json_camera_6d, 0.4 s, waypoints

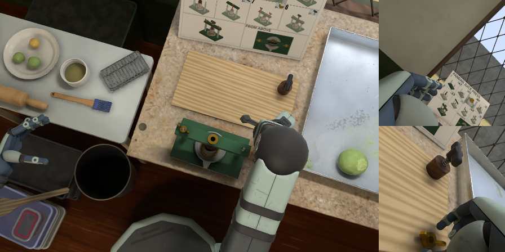R 266 3 1088, -3 27 96, 73 -65 21, 20, tips 12 17 104, 13 63 105, 6 36 62, -8 34 55. L -317 30 756, 98 -20 0, 19 92 -34, 81, tips 13 10 103, 18 -89 104, 3 -89 105, -11 -90 102. Base. Camera 1093, 0 -22 -98
{"right": {"position": [0.266, 0.003, 1.088], "rotation": [-0.678, -0.713, 0.178, 0.734, -0.647, 0.206], "gripper": 0.020, "thumb": [0.012, 0.017, 0.104], "index": [0.013, 0.063, 0.105], "middle": [0.006, 0.036, 0.062], "ring": [-0.008, 0.034, 0.055]}, "left": {"position": [-0.317, 0.030, 0.756], "rotation": [-0.068, -0.329, -0.942, 0.188, 0.923, -0.336], "gripper": 0.081, "thumb": [0.013, 0.010, 0.103], "index": [0.018, -0.089, 0.104], "middle": [0.003, -0.089, 0.105], "ring": [-0.011, -0.090, 0.102]}, "base": [0.000, 0.000, 0.000]}

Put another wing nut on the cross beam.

{"right": {"position": [0.265, 0.004, 1.096], "rotation": [-0.660, -0.730, 0.178, 0.751, -0.629, 0.202], "gripper": 0.021, "thumb": [0.012, 0.017, 0.104], "index": [0.013, 0.062, 0.105], "middle": [0.005, 0.036, 0.062], "ring": [-0.008, 0.034, 0.055]}, "left": {"position": [-0.316, 0.030, 0.755], "rotation": [-0.068, -0.327, -0.942, 0.188, 0.924, -0.334], "gripper": 0.081, "thumb": [0.013, 0.010, 0.103], "index": [0.018, -0.089, 0.104], "middle": [0.003, -0.089, 0.105], "ring": [-0.011, -0.090, 0.102]}, "base": [0.000, 0.000, 0.000]}
